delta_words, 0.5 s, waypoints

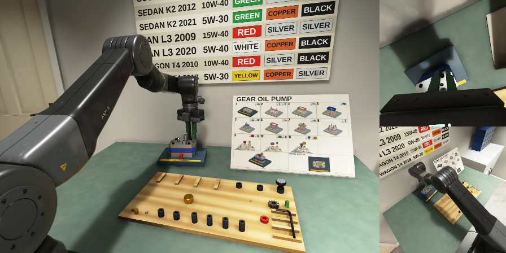R -7 314 921, 0 100 0, 85 0 -53, 15. Base. Camera 410, -1 28 96, 100 5 0

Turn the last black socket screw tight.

R right 0 tipaway 0 close 15 B500500500
